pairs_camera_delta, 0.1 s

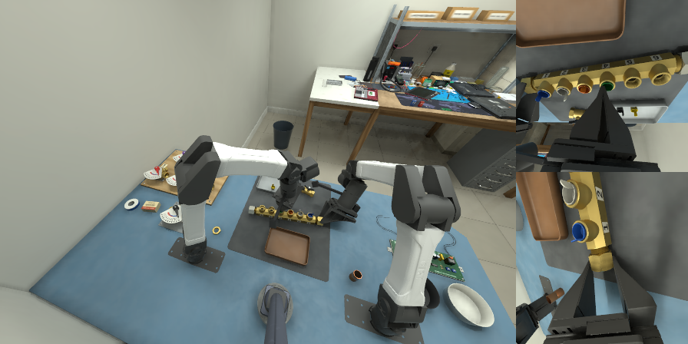R 253 186 683, -39 87 31, 16 -26 95, 31. L 97 146 666, 14 52 84, -82 -41 39, 0. Camera 645, 0 -70 -72

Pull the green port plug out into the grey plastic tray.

R: position x=+0 y=+0 z=+0 rotation rx=+0.0 ry=+0.0 rz=+0.1 grip=-10 | L: position x=-1 y=+0 z=-1 rotation rx=-0.1 ry=+4.9 rz=+5.4
